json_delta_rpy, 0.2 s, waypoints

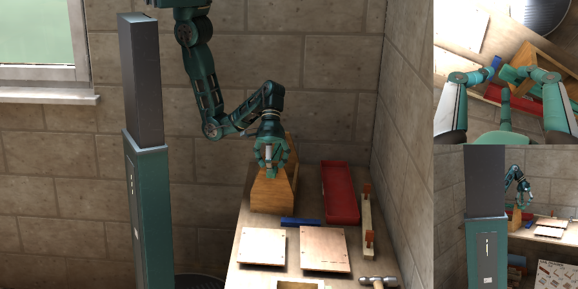R 227 -304 207, 3 -3 -100, 56 83 -1, 48, tips 0 -32 152, 28 16 152, -28 16 152. Base. Camera -508 -1660 921, 34 86 -38, 93 -38 -1

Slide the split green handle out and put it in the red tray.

{"arm": {"position": {"x": -0.8, "y": -0.6, "z": -17.1}, "rotation": {"roll": 0.5, "pitch": 0.1, "yaw": -0.1}, "thumb": {"thumb_x": 0.0, "thumb_y": -0.1, "thumb_z": 0.0}, "index": {"index_x": 0.2, "index_y": -0.1, "index_z": -0.1}, "middle": {"middle_x": 0.1, "middle_y": 0.3, "middle_z": 0.0}}, "base": {"forward": 0.1, "left": 0.0, "turn_left": 0.0}}
